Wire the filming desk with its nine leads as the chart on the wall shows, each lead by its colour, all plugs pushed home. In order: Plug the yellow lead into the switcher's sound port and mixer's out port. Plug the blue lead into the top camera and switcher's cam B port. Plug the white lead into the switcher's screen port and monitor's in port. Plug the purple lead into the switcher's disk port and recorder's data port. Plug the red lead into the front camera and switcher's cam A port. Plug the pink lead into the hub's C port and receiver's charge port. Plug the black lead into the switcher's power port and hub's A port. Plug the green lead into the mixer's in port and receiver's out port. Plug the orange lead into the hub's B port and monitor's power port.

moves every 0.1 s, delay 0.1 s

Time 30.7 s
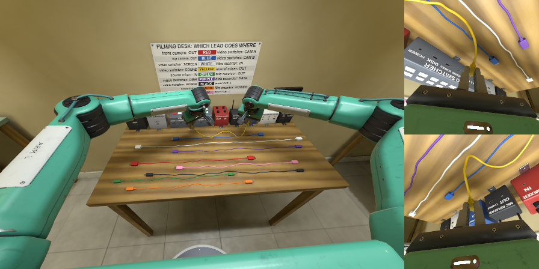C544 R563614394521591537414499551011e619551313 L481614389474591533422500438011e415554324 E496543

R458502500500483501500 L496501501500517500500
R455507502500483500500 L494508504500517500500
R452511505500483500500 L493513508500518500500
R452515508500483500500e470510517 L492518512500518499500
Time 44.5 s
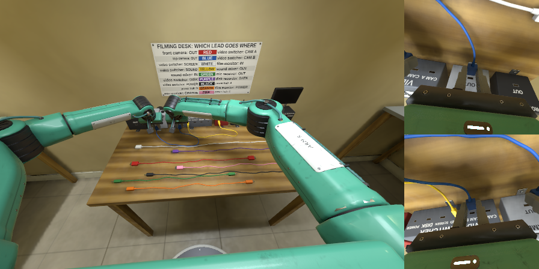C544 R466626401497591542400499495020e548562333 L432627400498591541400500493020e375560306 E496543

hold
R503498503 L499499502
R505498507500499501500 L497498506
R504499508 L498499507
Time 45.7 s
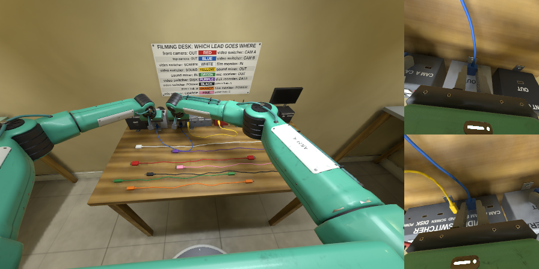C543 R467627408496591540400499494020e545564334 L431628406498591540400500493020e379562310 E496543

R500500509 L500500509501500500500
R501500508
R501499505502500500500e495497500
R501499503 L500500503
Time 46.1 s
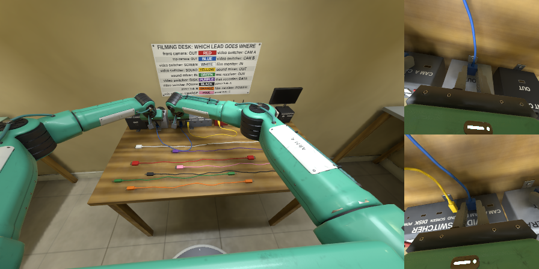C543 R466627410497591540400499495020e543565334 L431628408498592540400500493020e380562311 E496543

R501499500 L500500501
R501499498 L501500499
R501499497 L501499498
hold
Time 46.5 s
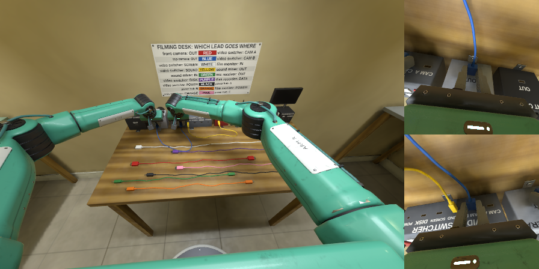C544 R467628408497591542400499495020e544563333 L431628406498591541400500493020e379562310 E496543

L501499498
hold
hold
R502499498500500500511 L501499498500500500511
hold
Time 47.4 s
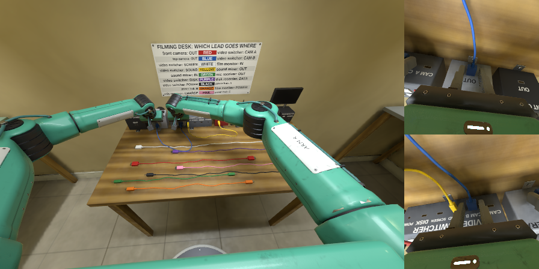C544 R467627408497591542400499495031e545563333 L431628406498591541400501493031e378562309 E496543

R510483490500502501497 L500485491500499500497
R524481488500506501500 L500481486500497500500
R540486489500510500500e535488503 L498484486500493501500
R551494492499513500500e539492502 L496492488500488501500
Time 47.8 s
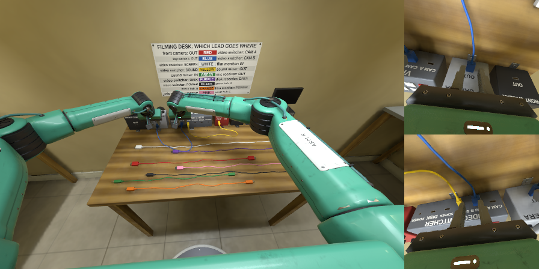C544 R472622404498591542400498499028e553559334 L431623402497591541400501491028e376559307 E496543

R557500494499514500500e540496500 L495498490499486500500
R559501495500515500500 L494500490499485500500
R558501494500515500500 L493500488500485500500
R558500493499515500500e538498494 L493499488500485500500
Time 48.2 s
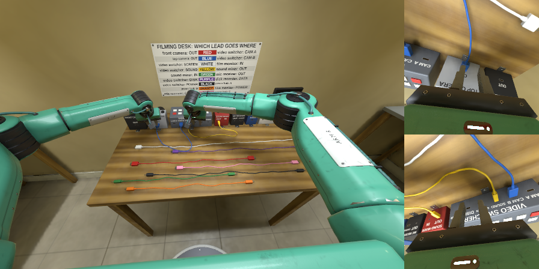C544 R495620401507591542402498519028e571556333 L428621398488591539404500471028e374557306 E496543

R558500494499515500500 L493500488500485500500
R558500494500515500500 L493500489500485501500
R557501494500515500500e536500489 L493500489500485501500
R557501494499515499500e533499488 L493500488500485500500
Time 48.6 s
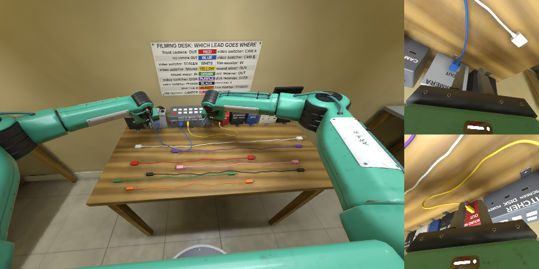C544 R520620399515591539409498541028e590554329 L424621393479591536413500450028e374557306 E496543

R556500494499515499500e530499488 L492501488500485500500
R557501493500515500500e532502486 L492501488500485500500
R556500493500515500500e530500485 L494500489500486500500
R557501493500515500500e529501484 L494501488500486500500
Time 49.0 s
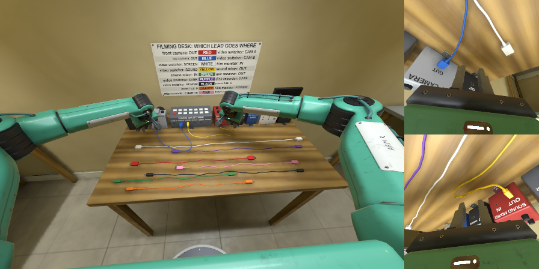C544 R545622396524591534420499561028e605555323 L421622388471591530427500432028e373557305 E496543

R557500494500515499500e528503483 L493500488500485500500
R556500493500514499500e526501483 L493499488500485500500
R555501493500514500500e523501483 L493501488499485500500
R556500493500515500500e522500483 L493500488499485501500
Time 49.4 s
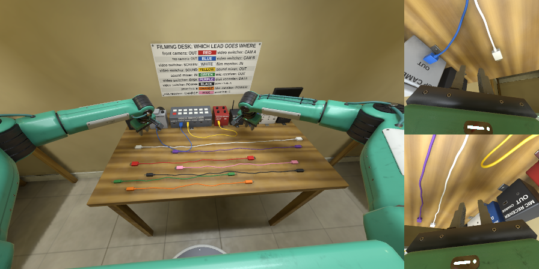C544 R566622394530591528434499575028e618555315 L418623384466591524442500419028e373557305 E496543

R556500493499515500500 L493501488500485501500
R555499493500515500500 L494499488500485500500
R556501492500515499500 L493502487500485500500
R555499493500515499500e514500486 L493500488500485500500
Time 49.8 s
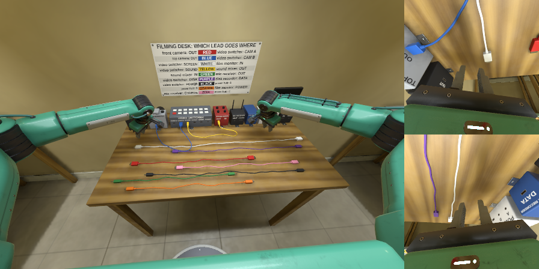C544 R594622390536591519455499589028e629555306 L415623378460591514465499406028e372558305 E496543

R555500493500515500500e513498486 L493500488500485500500
R555500493500514500500 L493500488500485500500
R554500493500514499500 L493501488500486500500
R552499493500514499500 L494501488500486500500
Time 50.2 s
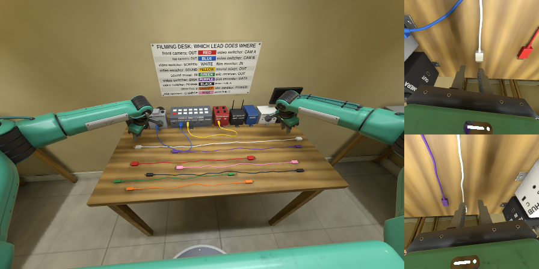C544 R619623388539591510476499597028e636555299 L412623374458591505487499401028e371559304 E496543

R543499493500512500500 L495501490500488500500
R529499495500508500500 L495500493500492500500
R516499497500504499500 L497499495500495500500
hold
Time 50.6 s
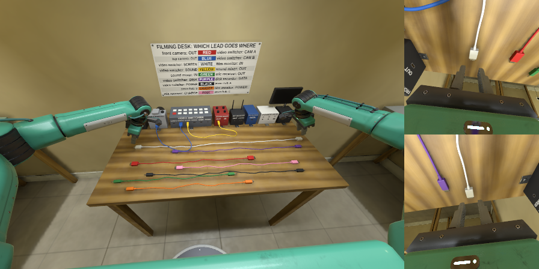C544 R637624385540591503494500600028e639557295 L409624370458591498504500400028e370560303 E496543

R500498499
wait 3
L499500499
R497499499 L498500499
R496498499 L497500499
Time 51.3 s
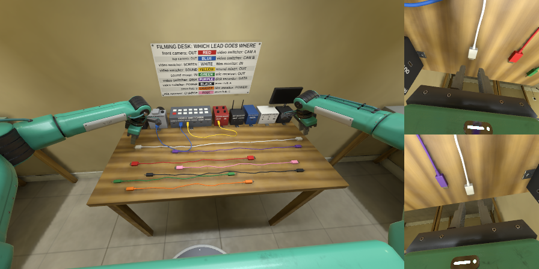C544 R639624385541591502495500600028e639557294 L409624369458591497506499400028e370560303 E496543

hold
hold
hold
R500509499500502500500e496501505 L503509500
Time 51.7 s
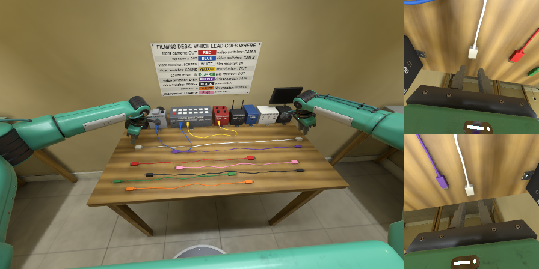C544 R638623385541591502495500600028e639557295 L409624369458591497506499400028e370560303 E496543

R500520499e494505507 L505519501
R500522499500502500500e495507505 L504523501
R500519499 L502521500
R500515498 L501515499
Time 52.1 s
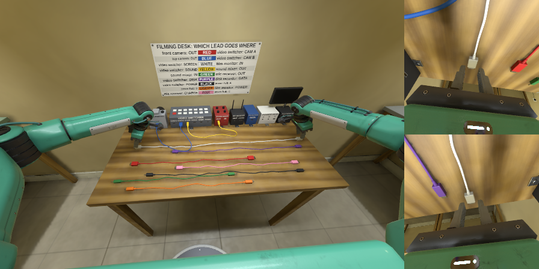C544 R638630385541591501497500600028e638558296 L410631370458590496506499400028e372564304 E496543

R499510498 L500510499
R499504499 L500505499
L499501499
hold
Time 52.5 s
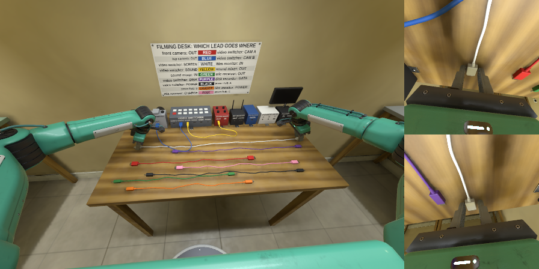C544 R638636385541591501498500600028e637560297 L411636370458590497506499400028e373566305 E496543

R500498499501500500472 L499499499500499500472
hold
R499499499500500500500
hold
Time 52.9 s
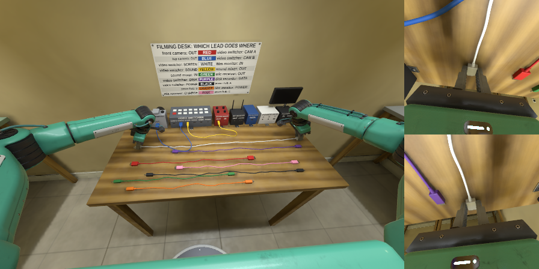C544 R639636385541591502498499600020e637560296 L411636370457590496507499400020e373566305 E496543

hold
hold
R499493499500498500500 L500493499500502500500
R499485500500495500500 L500486500500505500500
R499477502500491500500 L503477501500509500500
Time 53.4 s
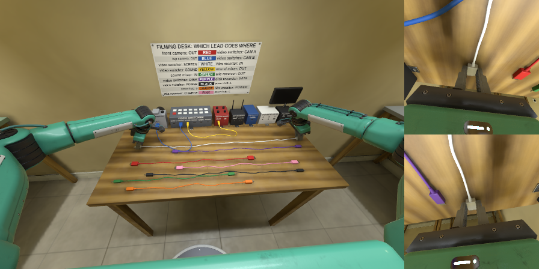C544 R638635385541591502496499600020e637560296 L411635370457590497506499400020e373566305 E496543

R497474505500487500500 L508472502500513500500
R497479506500484500500 L517478506500515500500
R497488506500483500500 L525488509500517500500
R497494507500482500500 L531494512500518500500
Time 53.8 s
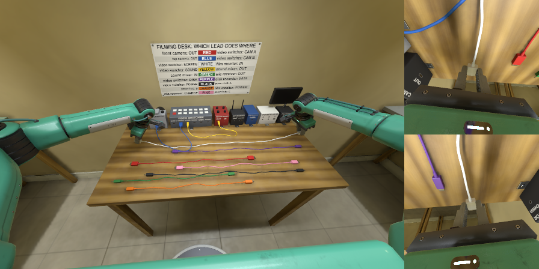C544 R638626388540591510478499597020e640557294 L415625372458590504488499401020e373561306 E496543

R496495507500482500500e502496497 L533496512500518499500e512499508
R496495508501482500500 L534496511500517499500e520496514
R495495508501482500500 L534496511500517500500
R495497508500482500500 L534497511501518500500
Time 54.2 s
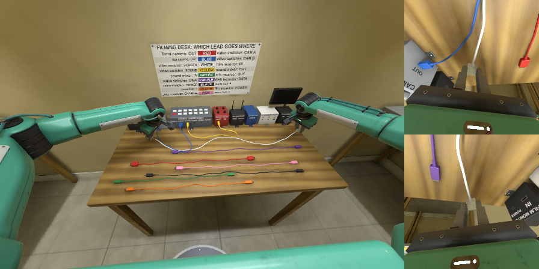C544 R636624391536591521452499588020e641557291 L429624377461591515462499408020e380559311 E496543

R495496508500482500500e500498499 L534496511501518499500
R495496507500482500500e499496500 L533497511500518499500
R495496507500482500500e500498500 L534497511500518500500
R495497508500482500500 L534498511500518500500
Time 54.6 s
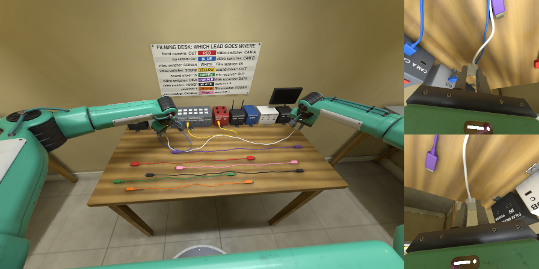C544 R634623395529591530430499571020e642556290 L444623383467591525438499421020e388558315 E496543

R494497508501482500500 L534498511501518499500
R494497508501482500500 L534499510501517499500
R494498508500482500500 L534499510500517500500
R494499508500482500500 L534499511500518500500
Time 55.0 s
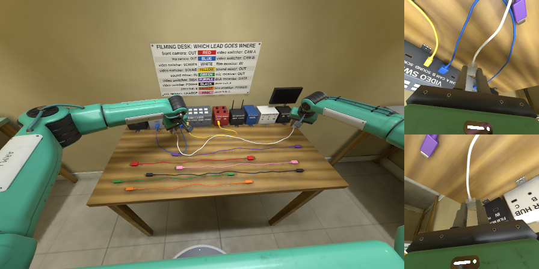C544 R632622399520591538413499549020e643556288 L460622388475591533419499441020e396558319 E496543

R494499508500483500500 L534500511501518499500
R494498507500482500500 L535500510501518499500
R494499507500482500500 L534500510500518500500
R494500507500483500500 L532501511500517500500
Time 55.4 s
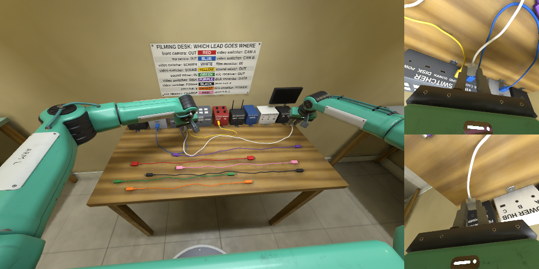C544 R630622403509591542403499523020e642558289 L475623393485591539406499465020e406558322 E496543

R495502509500484500500 L528503512501516499500
R495505513500487500500 L517506514501513499500
R495507515500492500500 L506509516500508500500
R496507513501495500500e488504515 L500508513500505500500
